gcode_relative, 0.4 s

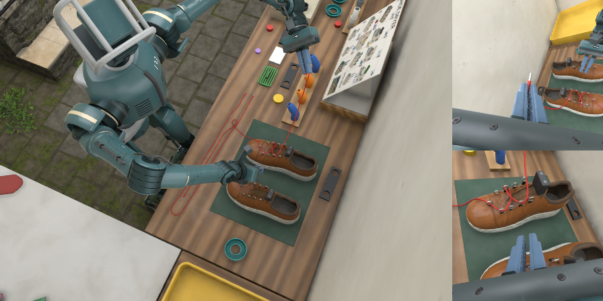R 537 -25 130, 38 56 -73, 91 -12 39, 8. L 572 239 415, 57 -71 -42, -73 -21 -65, 4. Base. Camera 676 -530 1392, -20 38 -90, 90 43 -2

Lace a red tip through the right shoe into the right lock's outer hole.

T1 G91 G1 X0.0 Y0.0 Z0.0 A0.0 B0.0 C0.0 S8.9
T2 G91 G1 X-19.5 Y0.3 Z-93.5 A1.9 B5.2 C-1.5 S0.2
